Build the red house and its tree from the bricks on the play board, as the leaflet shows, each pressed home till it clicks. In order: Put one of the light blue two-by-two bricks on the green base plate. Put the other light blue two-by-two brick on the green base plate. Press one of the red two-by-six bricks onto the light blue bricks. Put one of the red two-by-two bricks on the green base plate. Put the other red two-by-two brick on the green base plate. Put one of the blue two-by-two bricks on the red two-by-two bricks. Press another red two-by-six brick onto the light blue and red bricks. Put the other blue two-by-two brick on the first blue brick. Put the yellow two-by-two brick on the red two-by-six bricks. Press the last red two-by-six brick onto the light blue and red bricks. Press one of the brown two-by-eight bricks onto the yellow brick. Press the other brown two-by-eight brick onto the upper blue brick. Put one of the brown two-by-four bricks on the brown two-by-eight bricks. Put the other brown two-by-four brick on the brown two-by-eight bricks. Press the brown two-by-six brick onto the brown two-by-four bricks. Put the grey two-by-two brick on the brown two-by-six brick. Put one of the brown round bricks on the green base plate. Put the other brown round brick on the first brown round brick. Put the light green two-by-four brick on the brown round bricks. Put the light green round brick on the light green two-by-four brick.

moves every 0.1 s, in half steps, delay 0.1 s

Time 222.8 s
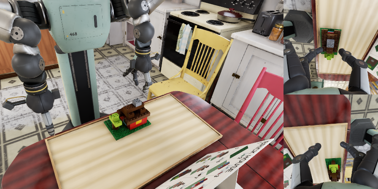C536 R427620362500600500445500584052t500464644i523602629m500534646r477602629e360525384 L509609418500600499558500418042t500531644i523399631m500471646r477399631e535517482

L601486571i500497497
L589496562i500498498
L570504550
L540512531
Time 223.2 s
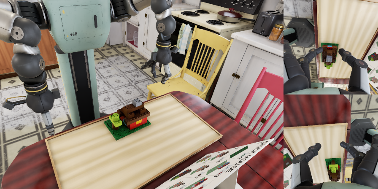C536 R427620363500600500446500584052t500464644i523602629m500534646r477602629e360525384 L530607433500600499558500418042t500531644i523397629m500471646r477399630e547518503

L515516514
L501512502
hold
hold
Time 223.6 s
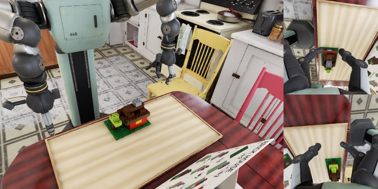C536 R427620362500600500446500584052t500464644i523602629m500534646r477602629e360525384 L532610434500600500558500418042t500531644i523397629m500471646r477399630e548519504

hold
hold
L499498503
hold
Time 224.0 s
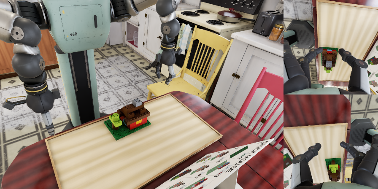C536 R427620363500600500445500584052t500464644i523602629m500534646r477602629e360525384 L532610434500600500558500418042t500531644i523397629m500471646r477399630e548519504

hold
hold
hold
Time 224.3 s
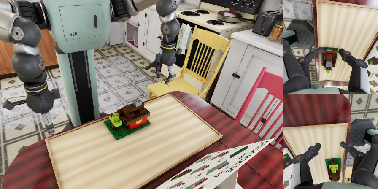C536 R427620362500600500446500584052t500464644i523602629m500534646r477602629e360525384 L532610434500600500558500418042t500531644i523397629m500471646r477399630e548519504

hold
hold
L498500501
hold
hold
L499498503
done
